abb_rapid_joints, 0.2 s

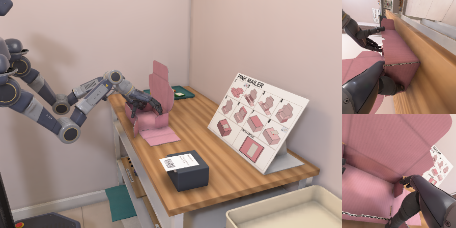R joints -25 46 6 79 -26 -84 24, 628 -67 927, 14 -4 -99, 97 -20 14, 96, tips 15 -23 119, 21 106 124, 5 112 126, -12 107 122, -28 105 102. L joints 21 39 -27 76 52 -65 -97, 657 138 883, 72 3 -70, -6 100 -2, 4, tips 14 -35 126, 21 -54 122, 4 -55 122, -13 -55 121, -27 -55 109. Torso joints 531. Base. Camera 300 -1234 1419, 33 86 -38, 93 -36 0
T_ROB_R: MoveAbsJ [-25.4,46.0,6.5,79.2,-26.3,-83.9,23.5], vmax, fine, tool0;
T_ROB_R: g_MoveTo 96.0;
T_ROB_R: Set_thumb [15.3,-23.0,118.7];
T_ROB_R: Set_index [21.2,106.0,124.1];
T_ROB_R: Set_middle [4.7,112.5,125.8];
T_ROB_R: Set_ring [-12.3,107.2,121.8];
T_ROB_R: Set_little [-28.2,104.7,102.1];
T_ROB_L: MoveAbsJ [21.3,39.5,-26.6,76.1,51.8,-64.8,-96.9], vmax, fine, tool0;
T_ROB_L: g_MoveTo 4.4;
T_ROB_L: Set_thumb [13.6,-35.1,126.4];
T_ROB_L: Set_index [20.5,-53.9,121.6];
T_ROB_L: Set_middle [4.5,-55.0,122.4];
T_ROB_L: Set_ring [-13.3,-55.2,120.6];
T_ROB_L: Set_little [-27.2,-55.4,109.4];
Set_torso [530.5];
Set_base [0.0,0.0,0.0];

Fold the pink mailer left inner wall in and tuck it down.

T_ROB_R: MoveAbsJ [-24.7,45.8,7.0,79.0,-24.4,-83.8,21.5], vmax, fine, tool0;
T_ROB_R: Set_thumb [16.1,-22.9,118.2];
T_ROB_R: Set_index [21.2,106.2,124.3];
T_ROB_R: Set_middle [4.8,108.3,126.9];
T_ROB_R: Set_ring [-12.3,107.1,121.8];
T_ROB_R: Set_little [-28.6,104.1,102.4];
T_ROB_L: MoveAbsJ [21.3,38.1,-26.5,74.7,52.3,-62.2,-99.5], vmax, fine, tool0;
T_ROB_L: g_MoveTo 0.0;
T_ROB_L: Set_thumb [16.6,-61.1,117.4];
T_ROB_L: Set_index [20.5,-54.9,122.6];
T_ROB_L: Set_middle [4.4,-56.0,123.4];
T_ROB_L: Set_ring [-12.4,-55.6,121.3];
T_ROB_L: Set_little [-27.1,-58.6,109.4];
